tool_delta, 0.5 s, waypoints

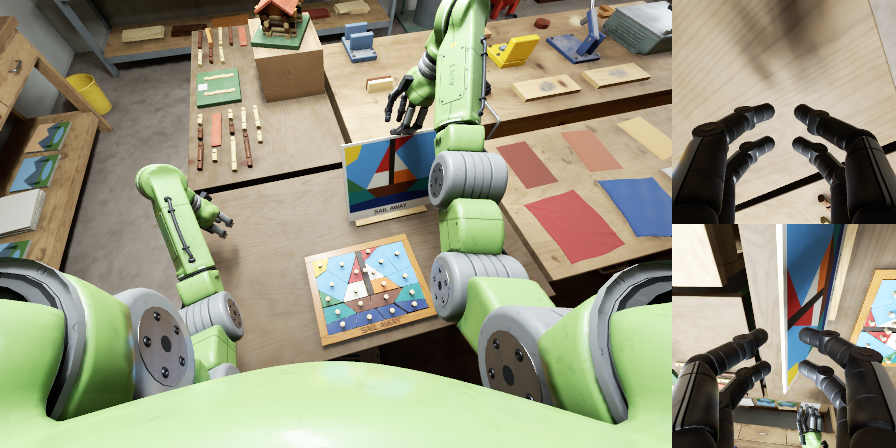R 165 477 558, -26 97 4, 25 11 -96, 28, tips 18 -22 147, 18 22 147, -18 22 146, -18 -22 147. L -352 678 348, 5 99 10, -92 1 38, 18, tips 18 17 146, 18 -17 147, -18 -17 146, -18 17 147. Base. Head 0 62. Camera 781, 0 88 47, 100 0 0

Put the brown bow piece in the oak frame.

R501499500500500500501t500500500i500500500m500500500r500500500 L592611484496509448499t500500500i500501500m500500500r500500500 B500500500 E501499
